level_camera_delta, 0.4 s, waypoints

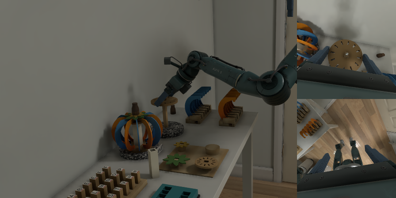R 607 111 1522, 0 100 0, 76 0 65, 110. L 31 381 1333, -61 72 32, 46 0 89, 103. Base. Camera 518, -2 27 96, 100 8 0

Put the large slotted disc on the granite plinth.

R499500500 L501574501499500499494 B500500500
